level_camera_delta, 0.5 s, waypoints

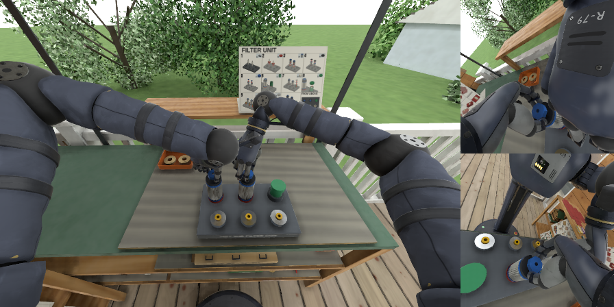R 58 387 334, 0 100 0, -54 0 -84, 30, tips 15 24 125, 24 69 126, 6 69 126, -10 40 66, -21 39 60. L -56 388 331, 0 100 0, 49 0 -87, 31, tips 15 -23 124, 24 -69 125, 6 -69 125, -10 -40 66, -21 -40 59. Base. Head 3 42. Camera 1408, 0 67 74, 100 0 0

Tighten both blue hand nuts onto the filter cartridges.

R500500500500578501482t506545478i497477491m499480490r500501496l501500497 L500500499499577500481t505455478i498522492m499520490r500500497l501500497 B500500500
